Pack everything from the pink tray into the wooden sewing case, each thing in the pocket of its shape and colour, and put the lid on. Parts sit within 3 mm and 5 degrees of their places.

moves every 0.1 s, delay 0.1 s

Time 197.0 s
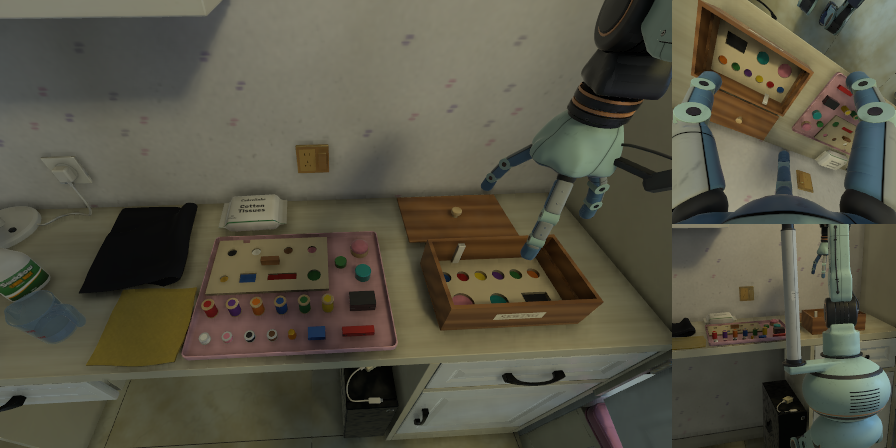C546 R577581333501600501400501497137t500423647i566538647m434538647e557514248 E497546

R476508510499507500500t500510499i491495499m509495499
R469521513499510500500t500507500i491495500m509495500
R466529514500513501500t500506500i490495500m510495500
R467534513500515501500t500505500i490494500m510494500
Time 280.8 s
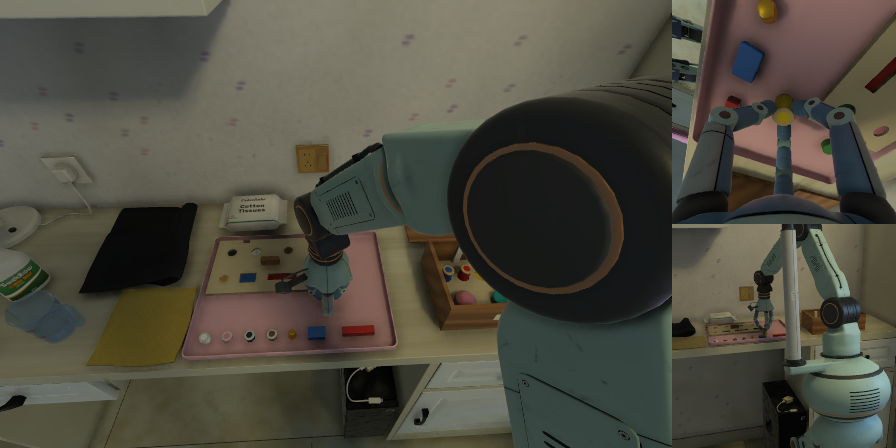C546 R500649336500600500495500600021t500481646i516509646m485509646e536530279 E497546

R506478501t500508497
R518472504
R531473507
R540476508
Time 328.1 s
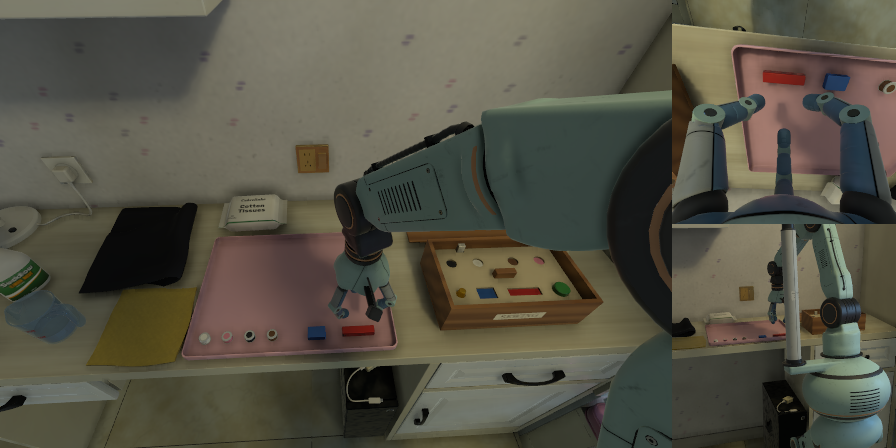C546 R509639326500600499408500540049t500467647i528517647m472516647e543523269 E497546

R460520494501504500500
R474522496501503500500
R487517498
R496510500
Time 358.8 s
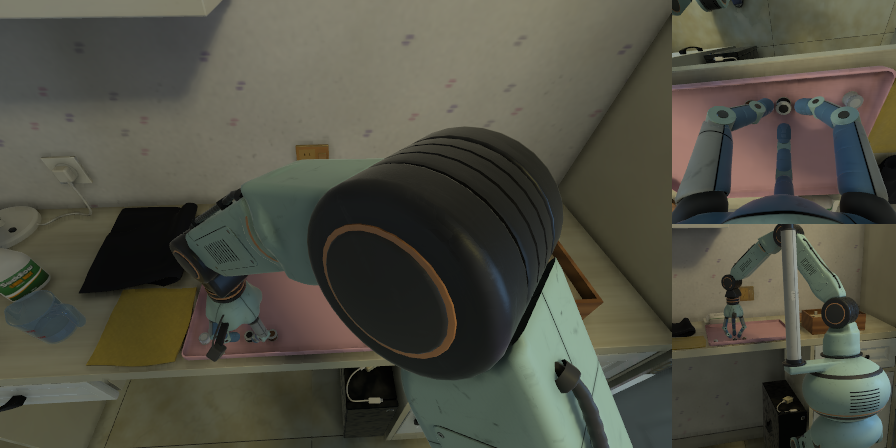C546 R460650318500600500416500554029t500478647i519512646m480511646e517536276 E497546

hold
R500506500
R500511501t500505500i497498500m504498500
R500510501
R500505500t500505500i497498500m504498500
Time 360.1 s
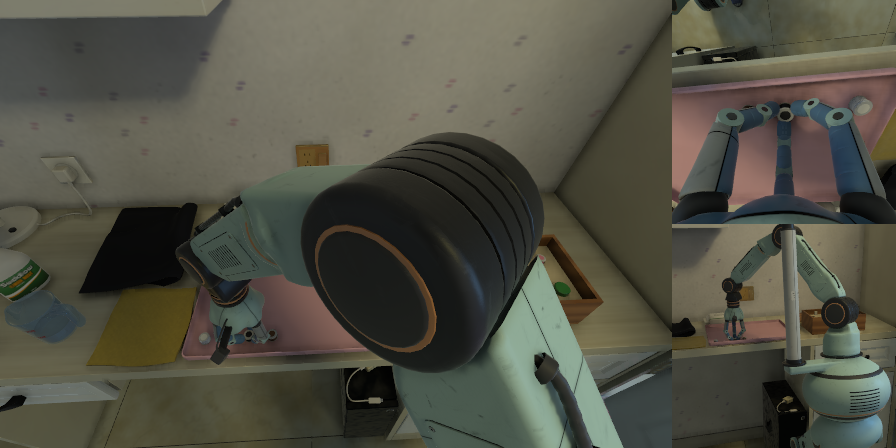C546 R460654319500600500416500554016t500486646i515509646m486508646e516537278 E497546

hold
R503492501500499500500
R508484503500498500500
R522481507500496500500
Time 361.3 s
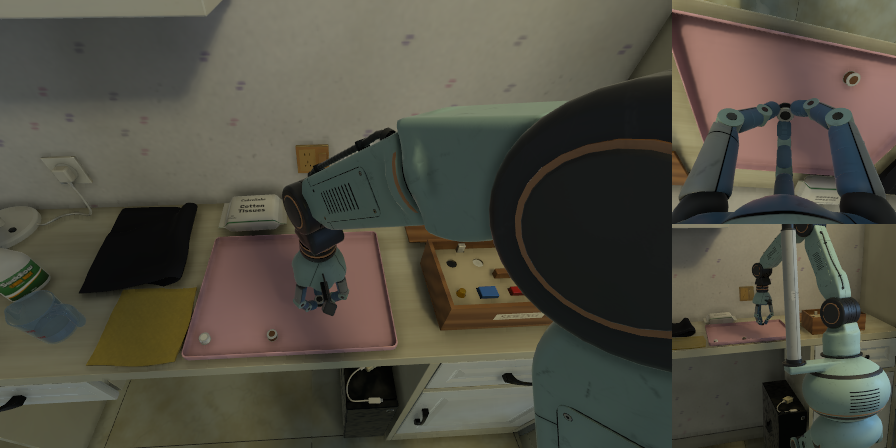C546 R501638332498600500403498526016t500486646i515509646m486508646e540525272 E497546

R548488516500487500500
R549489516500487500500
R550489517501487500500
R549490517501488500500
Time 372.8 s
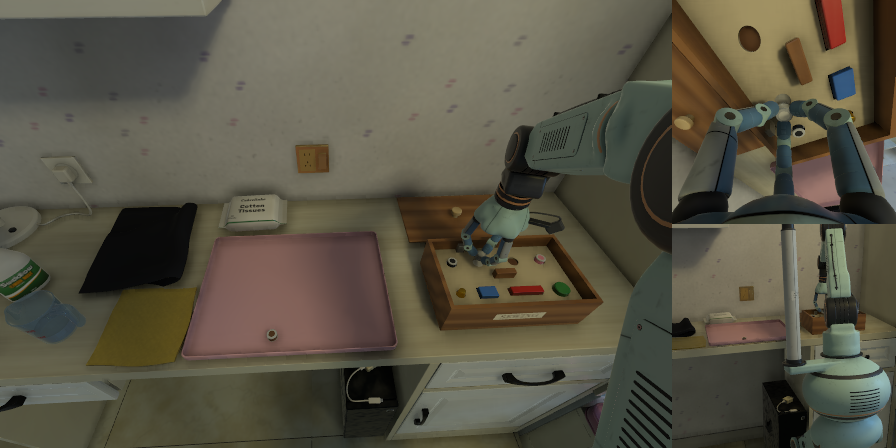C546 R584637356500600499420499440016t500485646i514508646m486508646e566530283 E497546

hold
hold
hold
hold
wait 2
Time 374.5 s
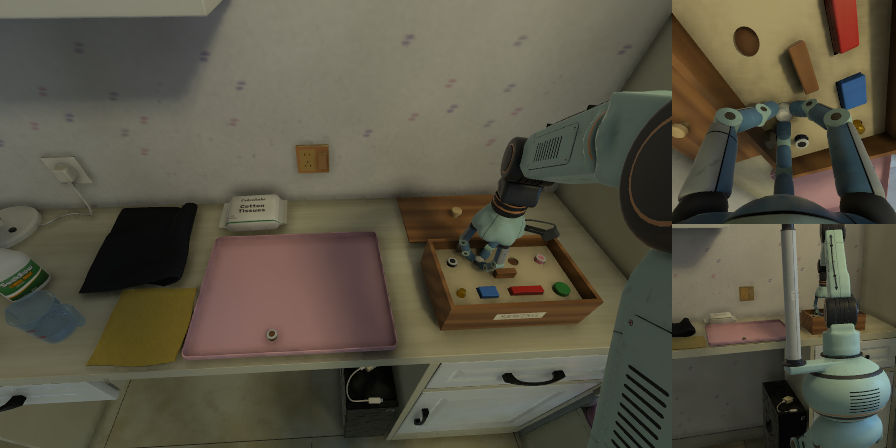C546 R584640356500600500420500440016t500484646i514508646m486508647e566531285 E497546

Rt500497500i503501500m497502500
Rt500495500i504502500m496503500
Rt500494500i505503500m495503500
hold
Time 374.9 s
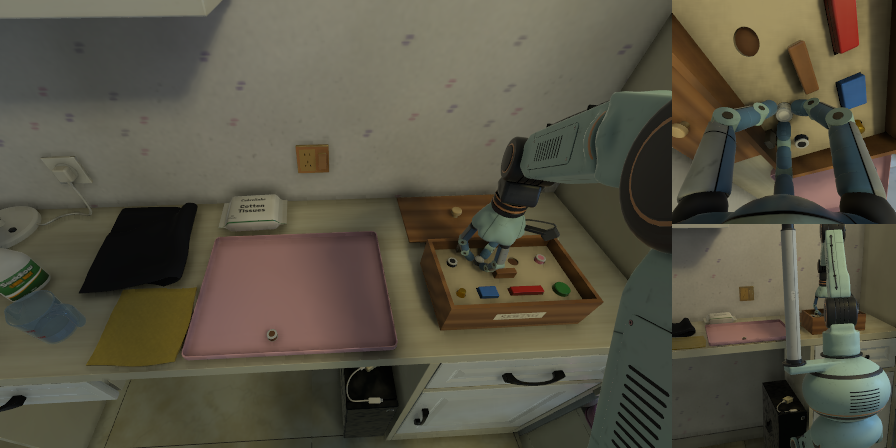C546 R584640356500600500420500440023t500480646i517509646m483510647e566531284 E497546

Ri502502500m498501500
R500499500
R499489499
R496477498500501500500t500501500
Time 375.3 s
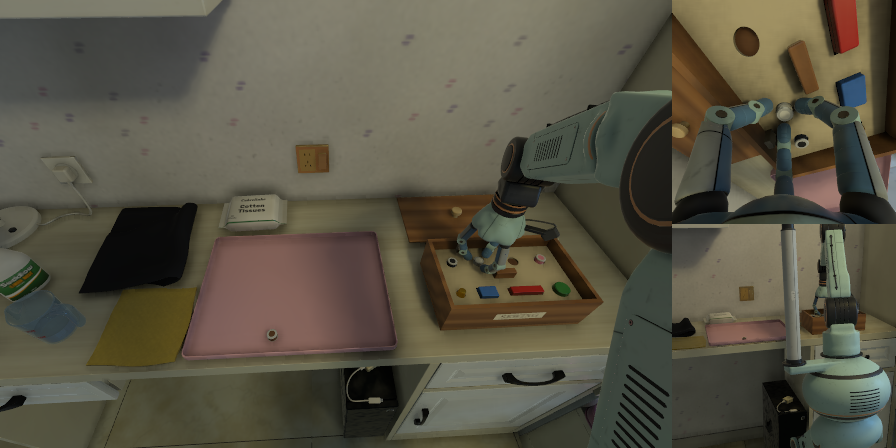C546 R584639356500600500420500440030t500477646i520512647m480512647e566530283 E497546

R485475495500505500500
R471478491500508500500
R458487486500510500500
R451495484500512500500
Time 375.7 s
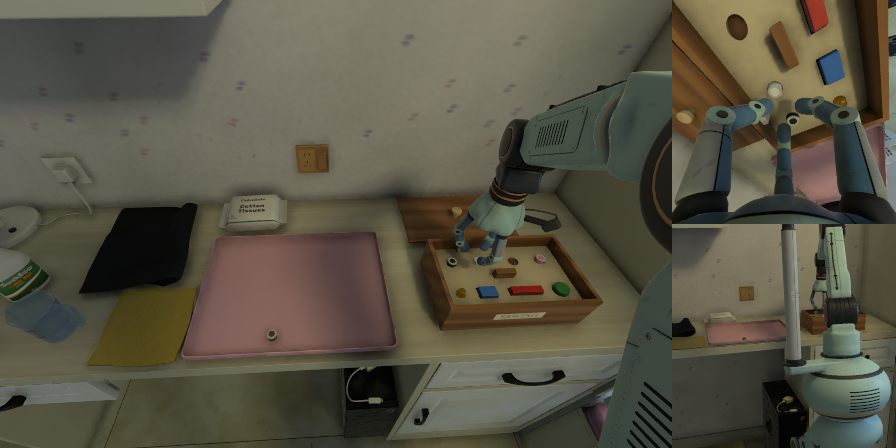C546 R575630353500600500415500447029t500478646i520512647m480512647e561525276 E497546

R449500483499513500500
R449503483499514500500
R448505483500515500500
R449506483500516501500
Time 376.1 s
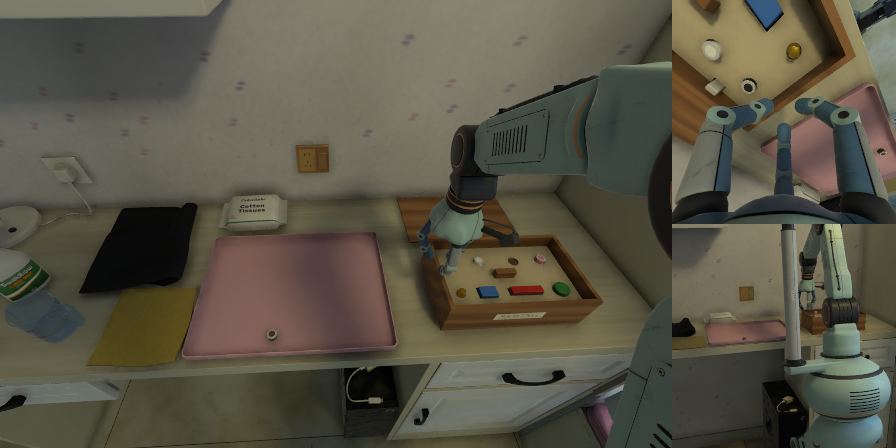C546 R553630345501600500406501465029t500478646i520512647m480512647e554522270 E497546

R449507483500517501500
R449508483500517501500
R449508483500517501500
R449509483499517500500
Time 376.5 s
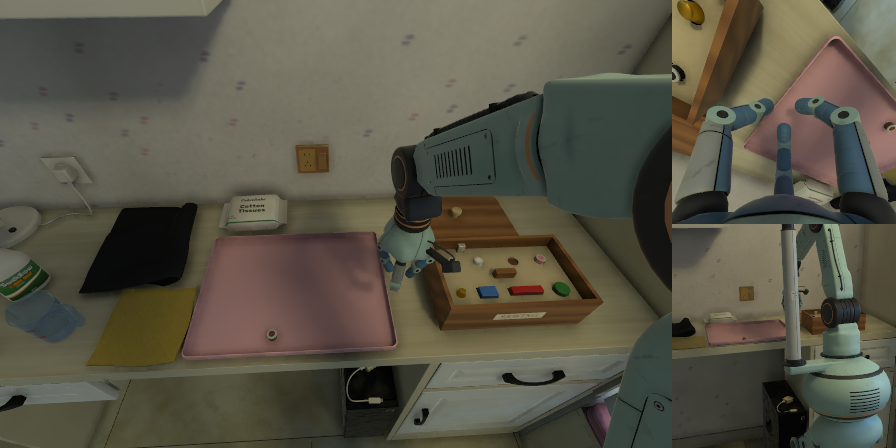C546 R530633338501600501401501490029t500478646i520512647m480512647e549521268 E497546

R448510484499517501500
R449510484500517501500
R450509484500516501500
R450510484500515501500
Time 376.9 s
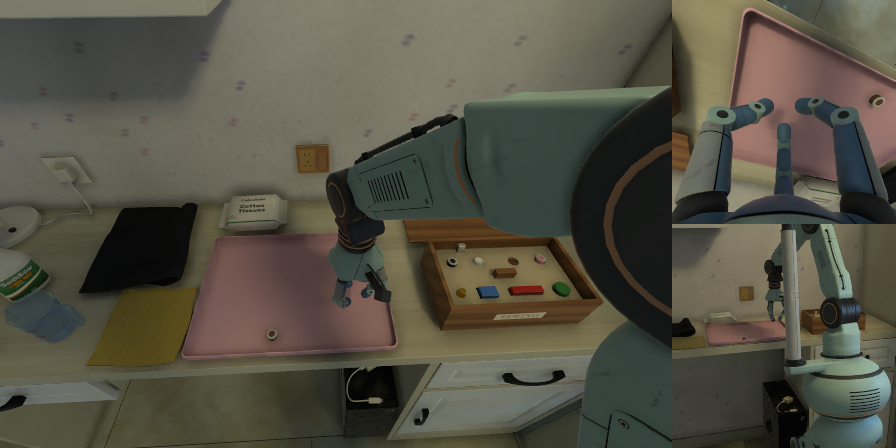C546 R507637330501600500401501516029t500478646i520512647m480512647e542523270 E497546

R449511484500514501500
R449511484500514501500
R450512484500513500500
R453514485500511500500
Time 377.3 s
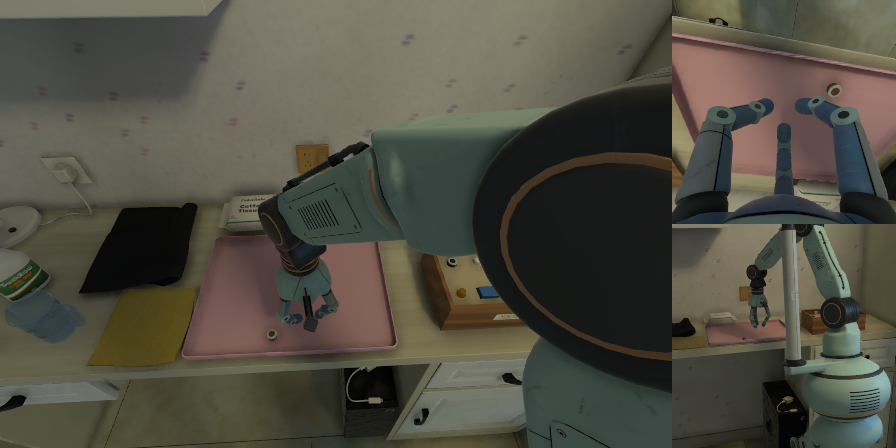C546 R485642323501600501407500537029t500478646i520512647m480512647e531527273 E497546

R465517489500508501500
R479518494500505501500
R492513498
R498506500
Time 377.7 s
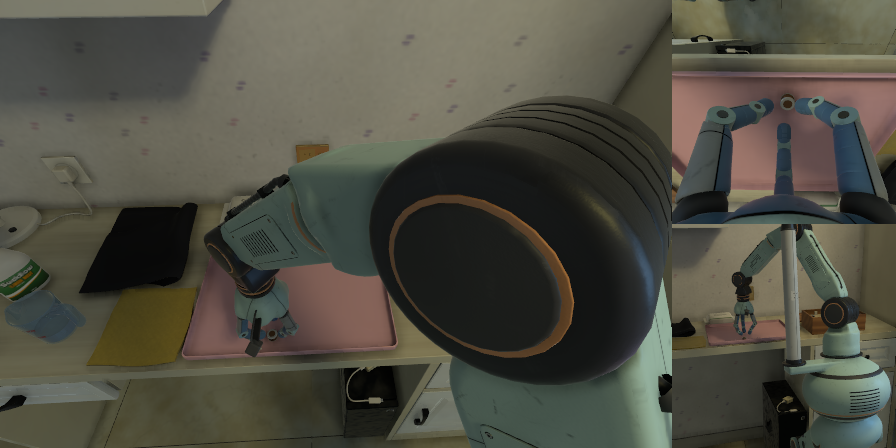C546 R472649319501600500411501546029t500478646i520512647m480512647e523532275 E497546

R500502500500500501500
hold
hold
hold
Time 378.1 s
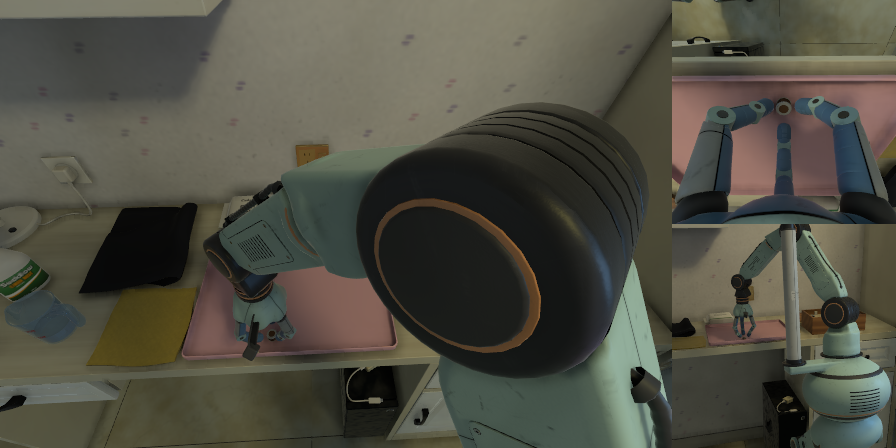C546 R471650319500600500411500546029t500478646i520512647m480512647e523532275 E497546

hold
R500506501
R500511501t500505500i496497500m505497500
R500510501
R500506500t500505500
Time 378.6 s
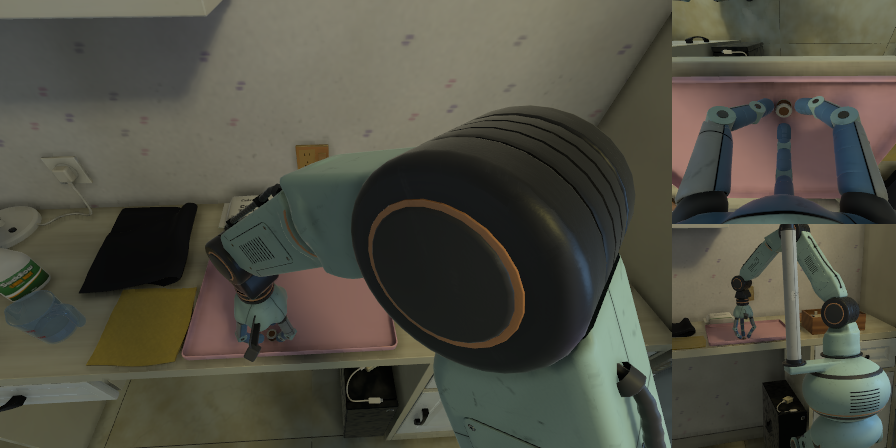C546 R471653319500600500411500546026t500480647i518511647m482511647e522533277 E497546

Rt500505500i496497500m505497500
Rt500505500i496498500m505497500
Rt500499500i498499500m501499500
Rt500503498i495497497m506497497
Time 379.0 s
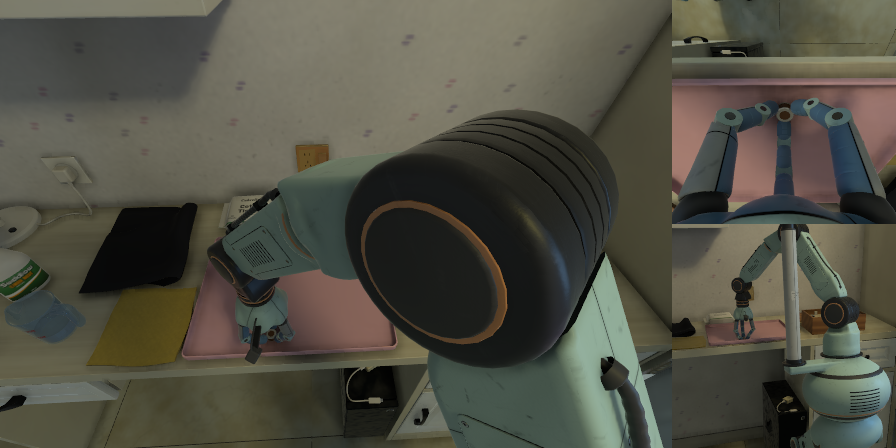C546 R471654319500600500411500546018t500484647i515509647m485509648e522534277 E497546

Rt500507496i491495495m510494494
Rt500511495i488493493m514492492
Rm513493493
Rt500509496
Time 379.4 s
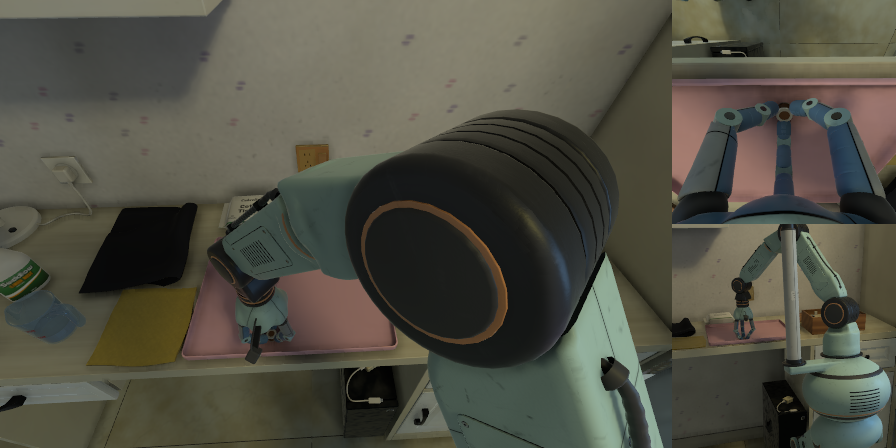C546 R471654319500600500411500546016t500485646i515508646m486508647e522534277 E497546

hold
Rt500506497i492496496m508495495
hold
R501498501
R503489501500501500500
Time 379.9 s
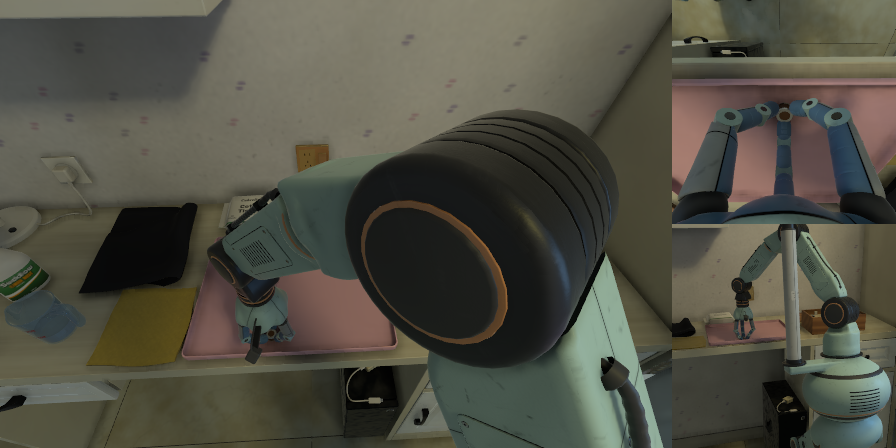C546 R472653319500600500411500546016t500485646i515508646m486508646e522533277 E497546

R507480502500502500500
R520476505500504500500
R534477509500507500500
R543480513500509500500
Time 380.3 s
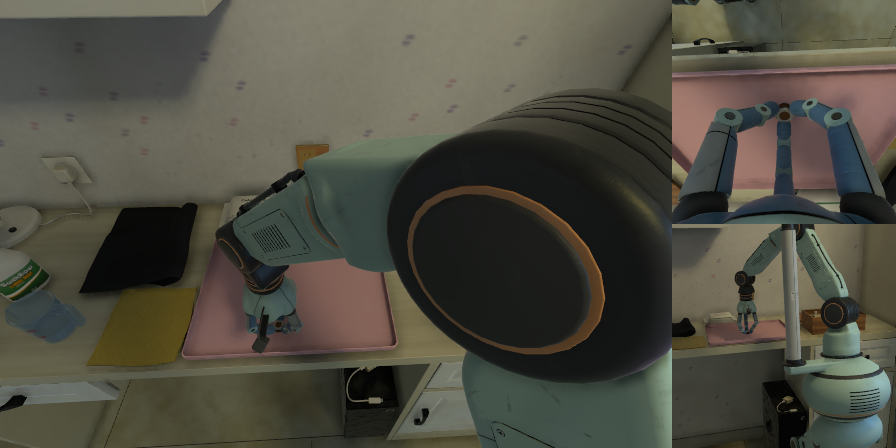C546 R480644322500600501415500552016t500485646i514508646m486508646e530528273 E497546

R547485513499509500500
R549487514499510500500t500507497i490495495m511493495
R548489514500511499500i492496496m509494495
R550490514500511499500i490495495m511494495
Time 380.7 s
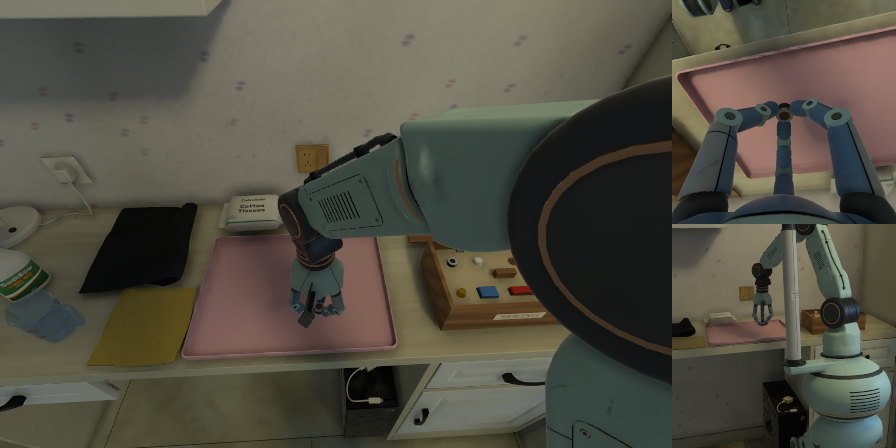C546 R501638328499600500424500565016t500485646i514508646m486508646e541523270 E497546

R550491514500512499500t500508496i489494494m512493493
R550492514500512499500t500509496
R549492514500512499500
R550492514500513499500
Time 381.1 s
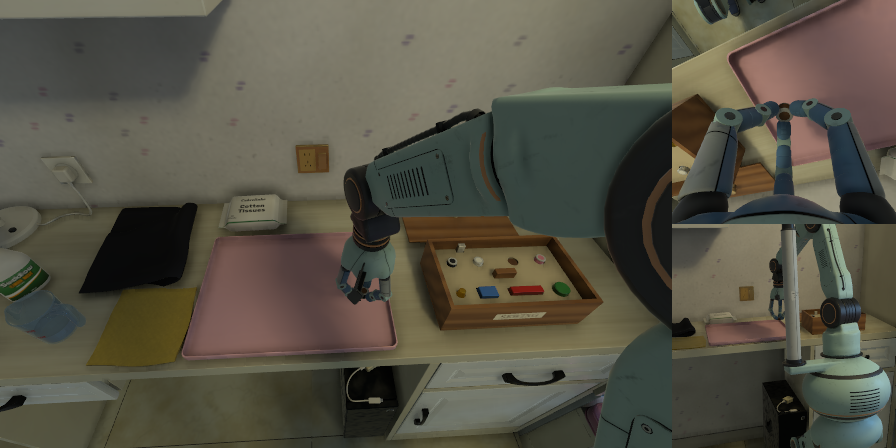C546 R523634334499600500437500577016t500485646i514508646m486508646e549521267 E497546

R549492514500513499500
R550492515500513499500
R549493515500513499500
R550494515501513499500
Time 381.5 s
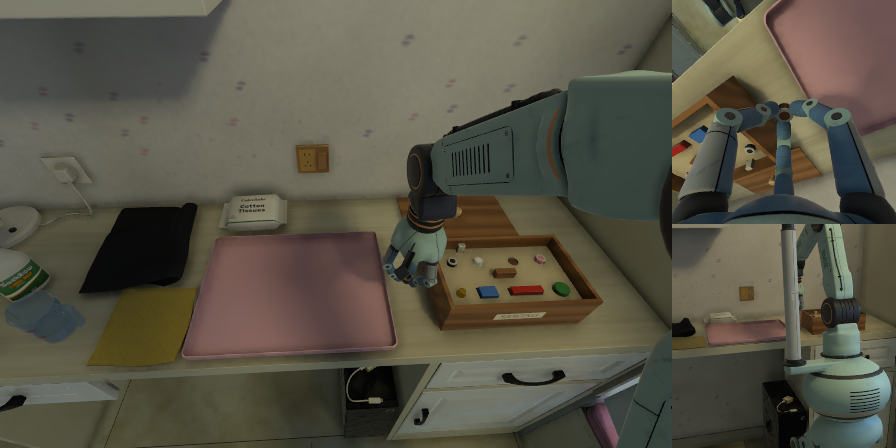C546 R546630340499600499453500588016t500485646i514508646m486508646e554521267 E497546

R550495514501512499500
R550495514500512499500
R549495515500512499500
R550496515500512499500
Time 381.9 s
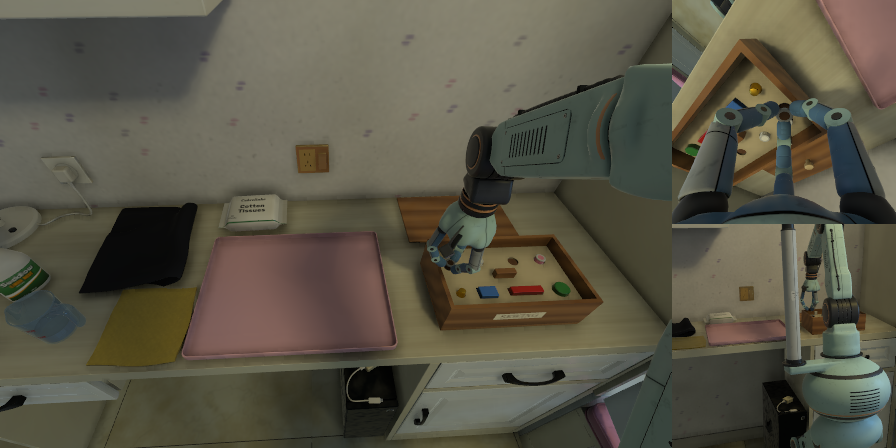C546 R568628346499600500470500595016t500485646i514508646m486508646e559522271 E497546

R551497515500511499500
R551500515500511499500
R549502514500510499500
R548506514500509499500
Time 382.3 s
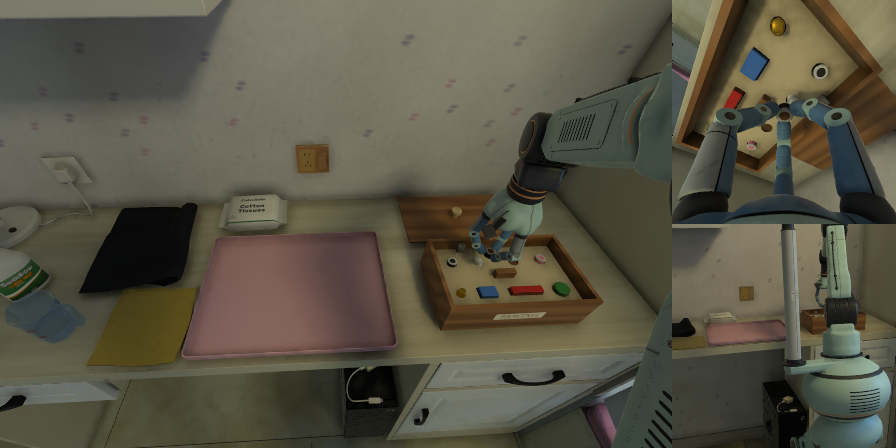C546 R590628353499600499487500599016t500485646i514508646m486508646e566527278 E497546

R544512513501508499500
R531519509501506499500
R516523505500504499500
R505516502
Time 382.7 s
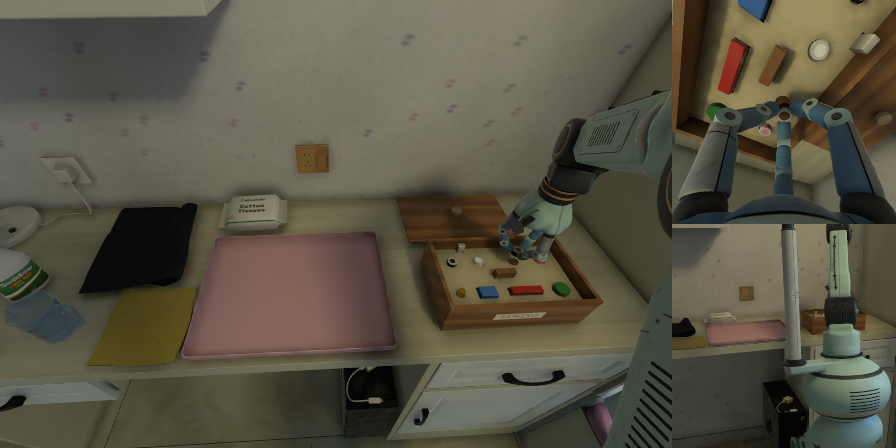C546 R604635357500600500496500600016t500485646i514508646m486508646e573533285 E497546

R501507500
hold
hold
hold
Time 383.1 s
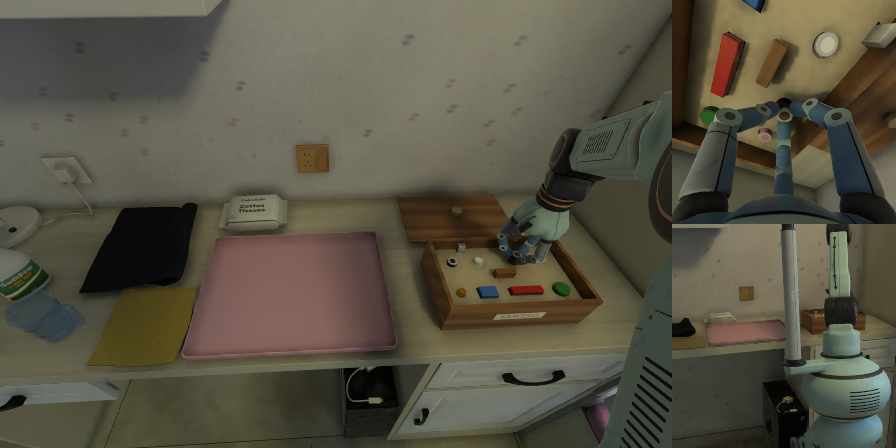C546 R604637357500600500496500600016t500485646i514508646m486508646e574534286 E497546

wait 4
R500503499
R501506499
R501507499
R500507500
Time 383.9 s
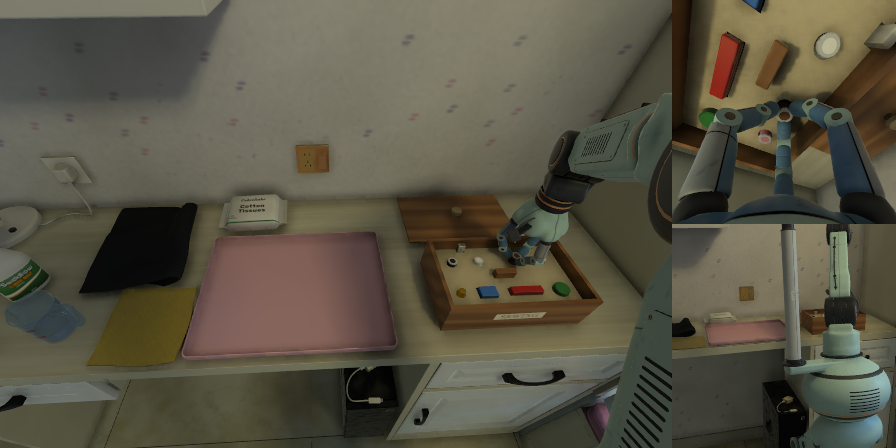C546 R605639356500600500496500600016t500485646i514508646m486508646e574534287 E497546

hold
R500502500
hold
hold
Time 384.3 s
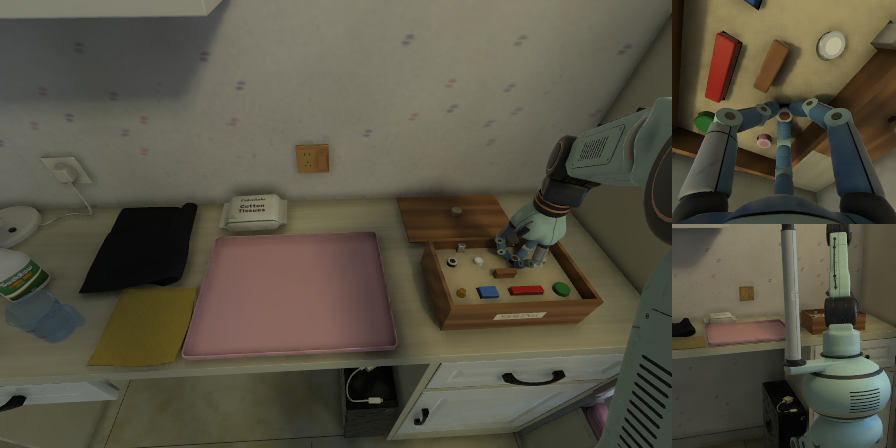C546 R605640356500600500496500600016t500485646i514508646m486508646e574535287 E497546

R500500500t500507497i492495496m509494496
Rt500502499i497498499m503498499
Rt500499500i501501500m499501500
Rt500497500i503502500m497502500
Rt500495500i504503500m496503500
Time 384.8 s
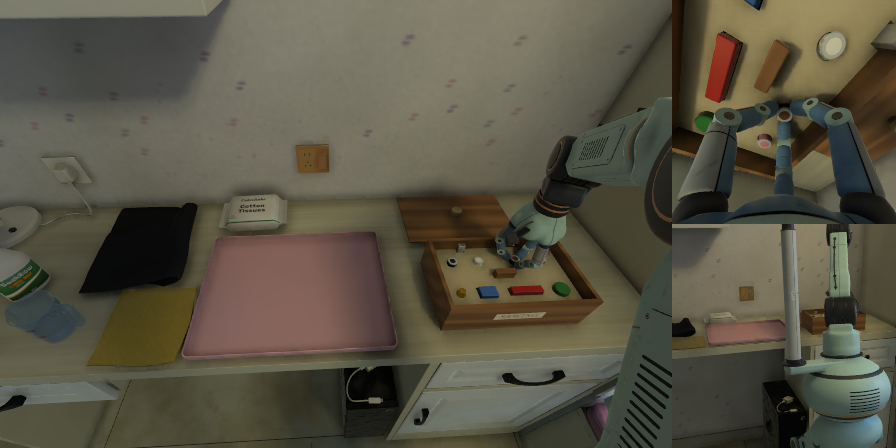C546 R605640356500600500496500600019t500483646i516509646m485509646e574535287 E497546

Rt500493500i506504500m494503500
Ri504503500m493504500
Rm494503500
R500498500
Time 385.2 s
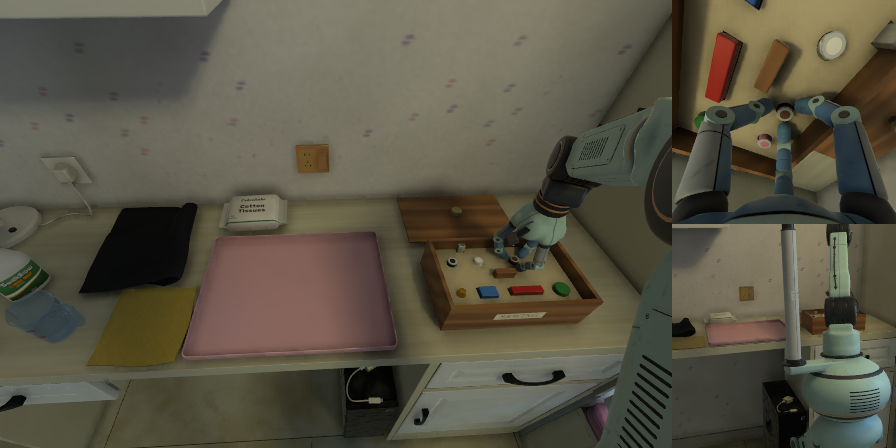C546 R605640356500600500496500600032t500476646i521512646m479512646e574535287 E497546

R500488500m500500501
R499477502t500497500i503502500m499501500
R496474510
R493476521
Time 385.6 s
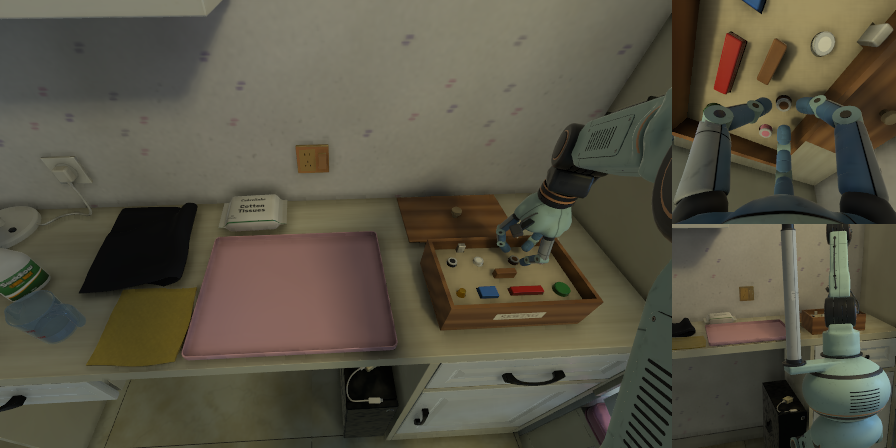C546 R604632358500600500496500600036t500474646i523513646m477513646e573533285 E497546

R490486534
R486498544
R484506549
R484511549
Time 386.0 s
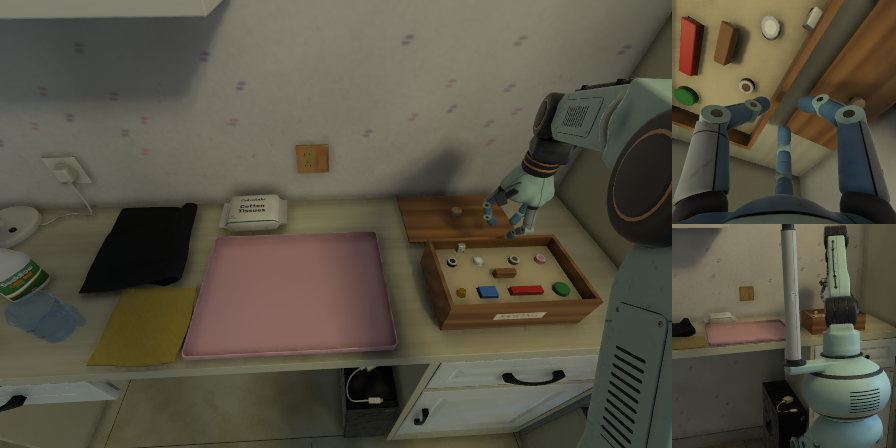C546 R598629376500600499496501600038t500473646i524514646m477514646e573543296 E497546

R485514548501499500500
R485515547
R487514541
R490514534
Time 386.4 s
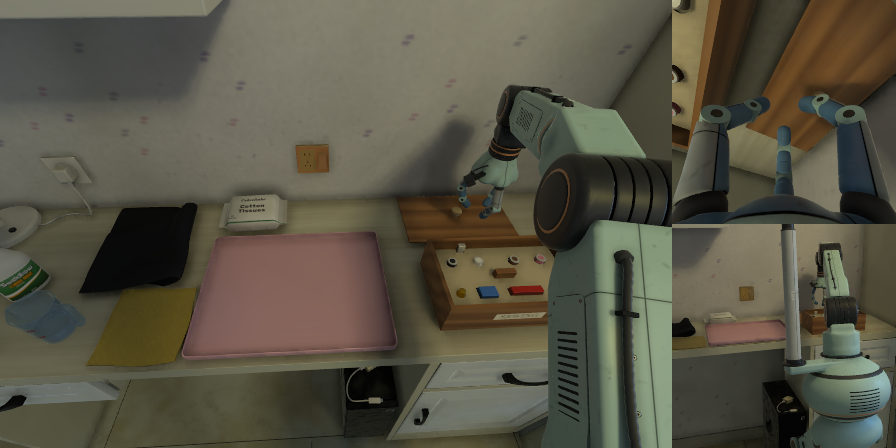C546 R592635395500600499495501600038t500473646i524514646m477514646e573564311 E497546

R492513529
R493517522
R495518512
R499510504
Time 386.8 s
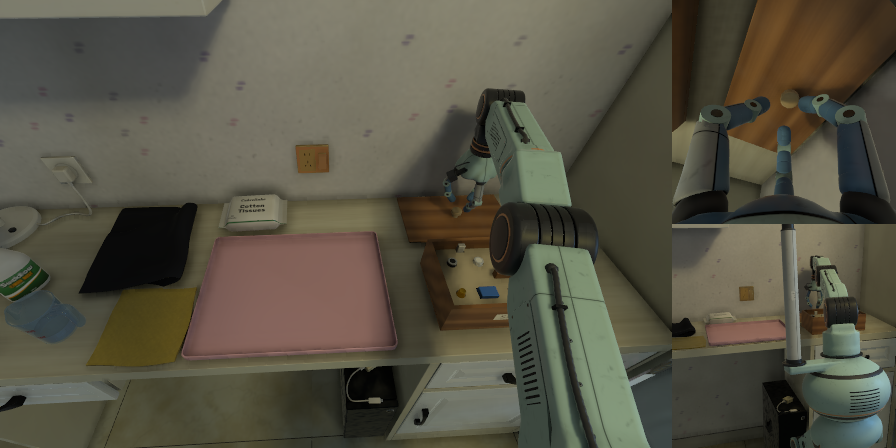C546 R589642404501600500495500600038t500473646i524514646m477514646e573587319 E497546

hold
hold
R500500501
hold
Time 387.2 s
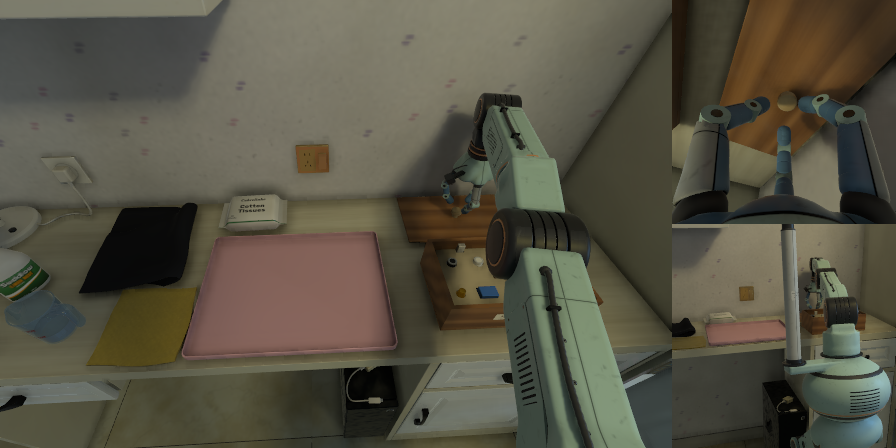C546 R589643405500600500495500600038t500473646i524514646m477514646e573588320 E497546

hold
R499505502501500500500
R497511502
R498515501501500500500
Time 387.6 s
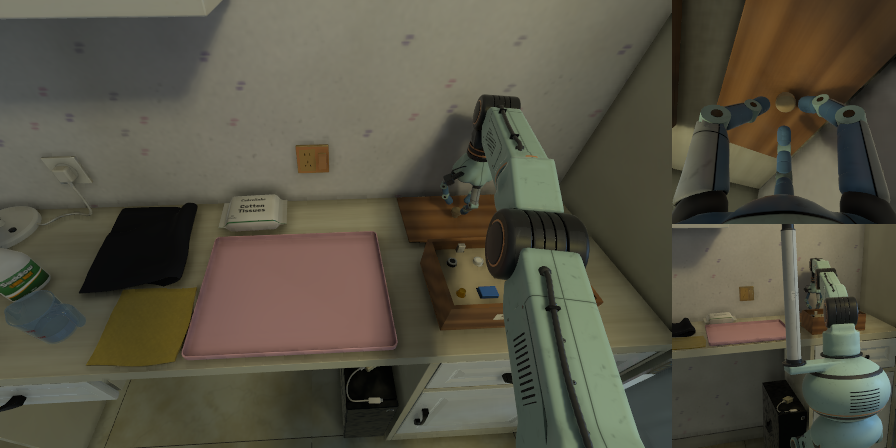C546 R588645405500600501495499600038t500473646i524514646m477514646e572587319 E497546

R499515501
R500513501
R500510501t500504500i496498500m503498500
R500507500
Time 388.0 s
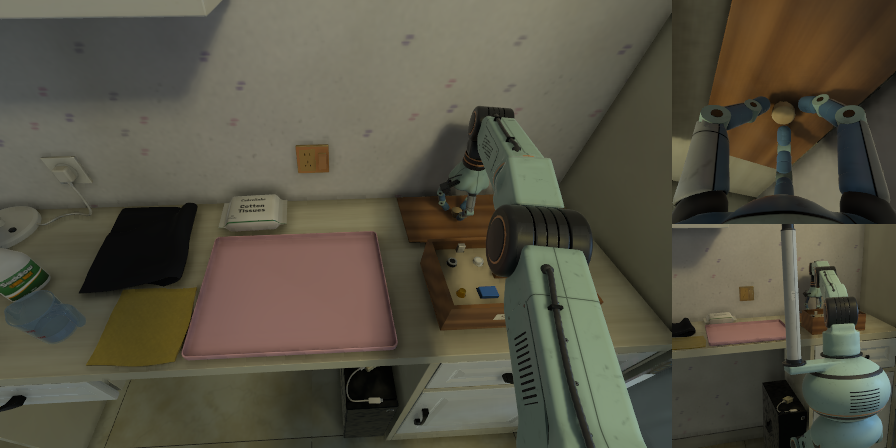C546 R588651406500600501495499600037t500474646i523514646m477514646e572586319 E497546

R500504500t500504500m503498500
R500502500t500504500i496498500m504498500
Rt500504500i496498500m503498500
Rt500504500i496498500m504498500
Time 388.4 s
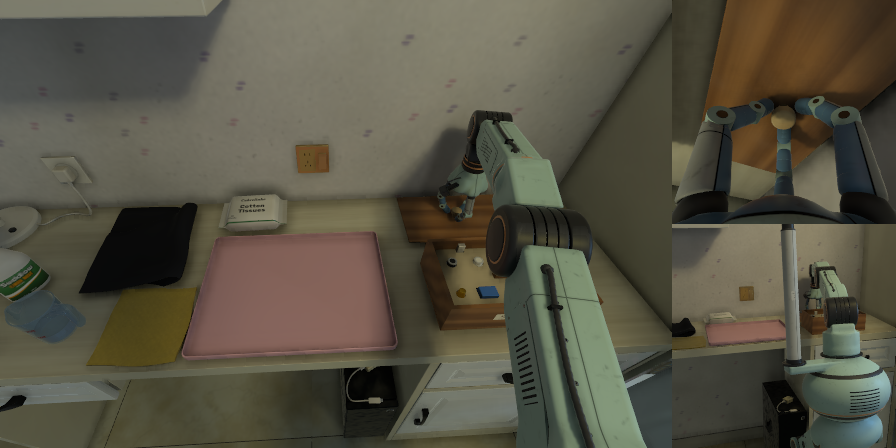C546 R588652406500600501495499600027t500479646i519511646m481511646e572586319 E497546

Rt500499500i496498500m504498500
Rt500499500i496497500m504498500
Rt500506498i494496497m506496497
Rt500512495i487492493m513493493
Rt500517493i482489489m518489489
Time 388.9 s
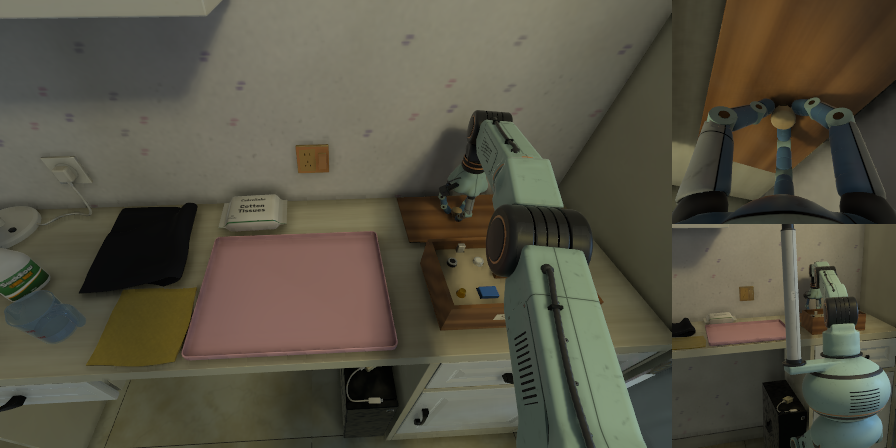C546 R588652405500600501495499600022t500480646i516509646m484510646e572586319 E497546

Rt500515493
R500498500t500513494m516490491
R500496500
R500486499i485491491m515491491
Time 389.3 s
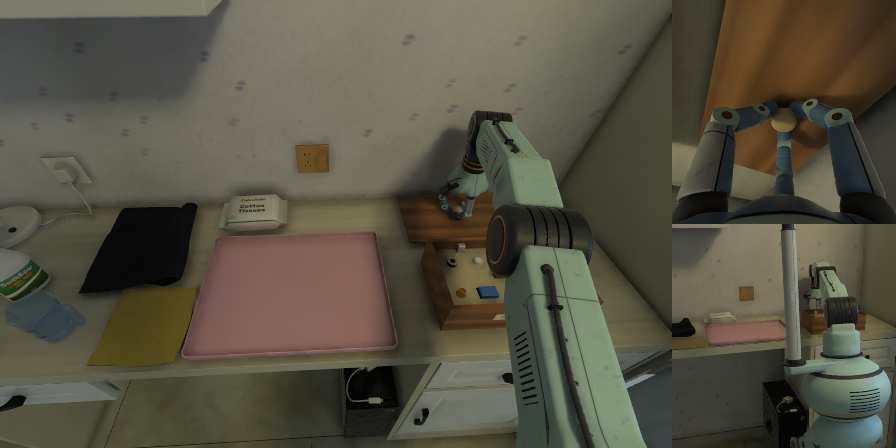C546 R588652405500600501495499600017t500483645i514508645m486509645e572586319 E497546

R500474497
R501461494
R501453489
R502451482
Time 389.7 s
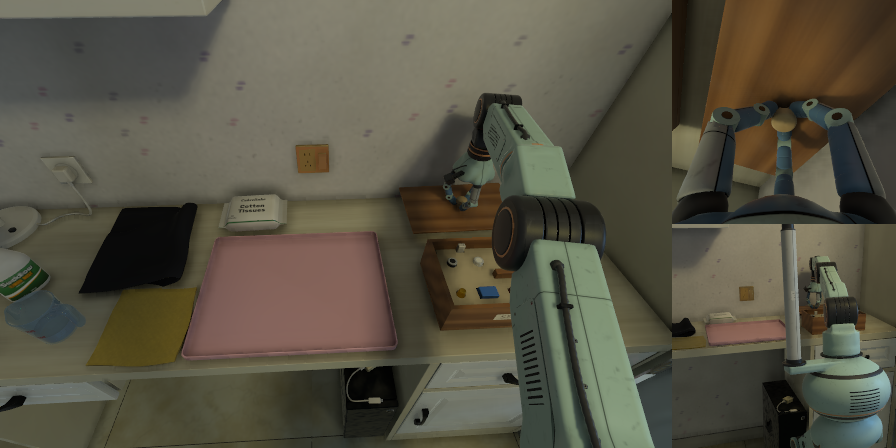C546 R588637403500600502495498600017t500483645i514508645m486509645e572576316 E497546

R503455473
R505463463
R505474457
R505483452
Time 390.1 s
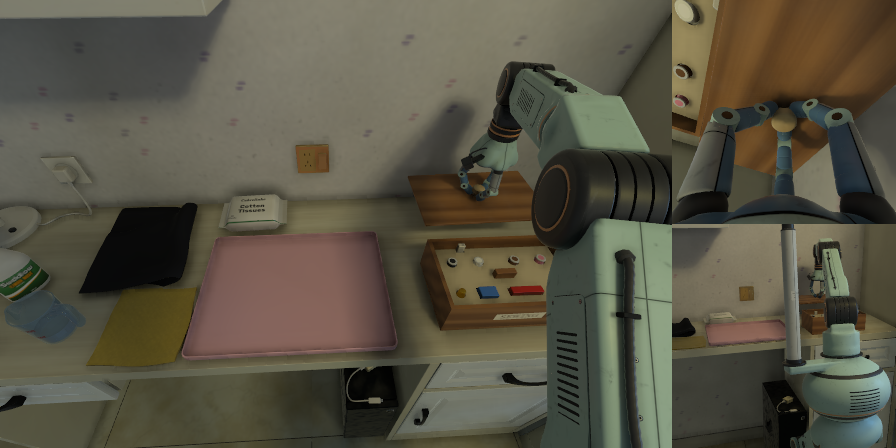C546 R590621388500600502495498600017t500483645i513508645m486509645e570550302 E497546

R505491450
R506497448
R506501448t500513494i484492491
R505505449
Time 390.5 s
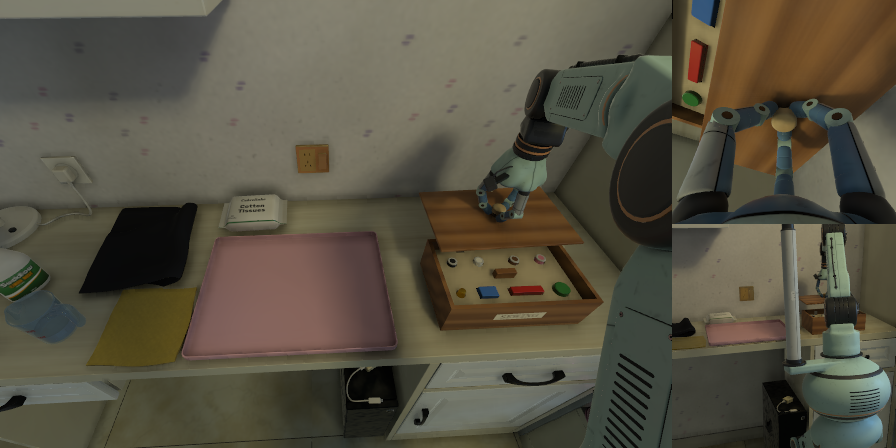C546 R593620366500600502495498600017t500483645i513508645m486509645e568532284 E497546

R505509451
R505514458
R504516469
R502512484
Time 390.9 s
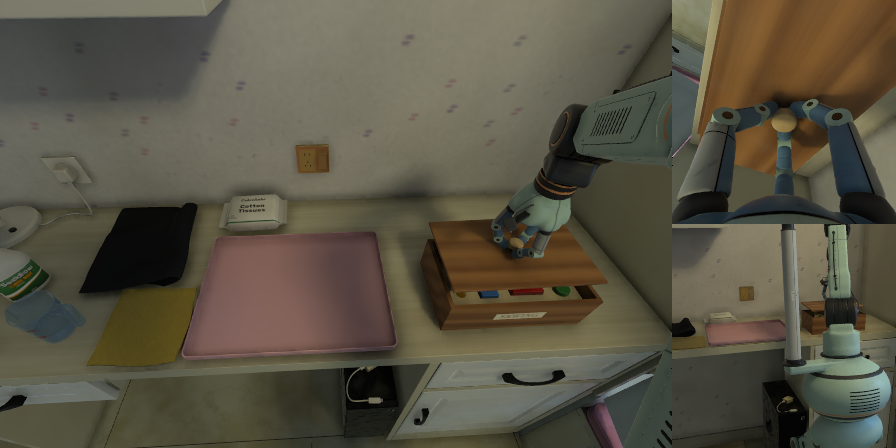C546 R595626348500600502495498600016t500484645i513508645m486509645e567524274 E497546

R500505495
hold
R500500500
hold
hold
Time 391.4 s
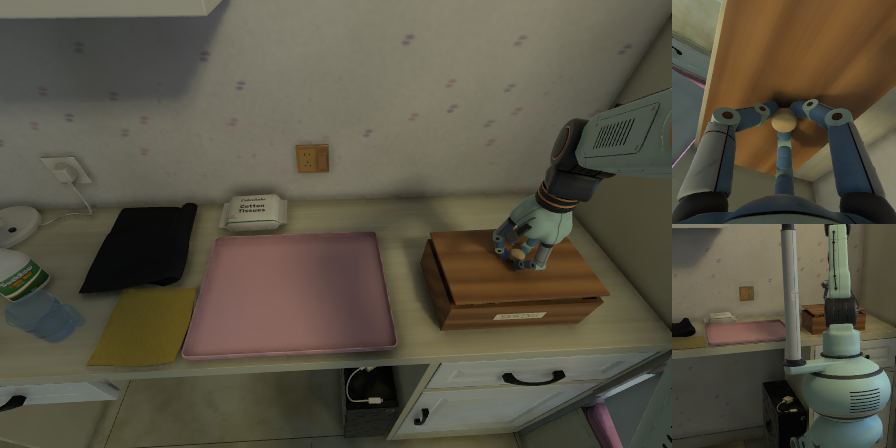C546 R595627346500600501495499600016t500484645i513508645m486509645e567524273 E497546

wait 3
R500500500
R500502500499500501500
R500504500499501501500
R500505500499501500500
